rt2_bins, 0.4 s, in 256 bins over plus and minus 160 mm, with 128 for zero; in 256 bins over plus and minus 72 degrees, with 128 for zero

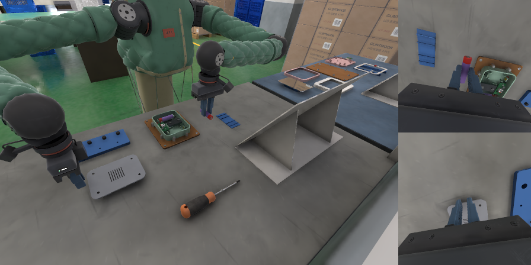R 622 -703 57, 0 0 -100, -98 17 0, 13. L 642 -244 86, 0 0 -100, -18 -98 0, 17. Camera 1042 -679 473, -54 54 -64, 69 72 3

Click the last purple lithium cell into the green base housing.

0 128 128 128 128 128 128 226 110 92 128 128 128 63 255
